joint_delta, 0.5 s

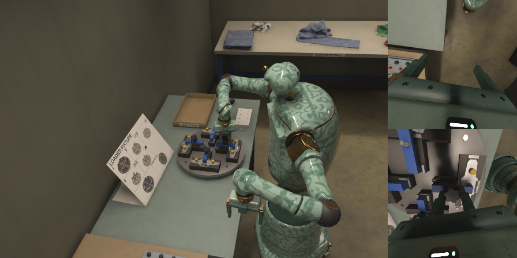R joints 90 42 -87 129 -133 113 138, 367 -146 946, 0 0 -100, -100 -2 0, 34. L joints 132 94 -107 121 -133 133 -131, 341 451 1045, 0 0 -100, -94 34 0, 110. Torso joints 302. Base. Camera 453 1275 2126, 4 -79 -61, -100 1 -9

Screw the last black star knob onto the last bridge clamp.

R506502506502506507503514
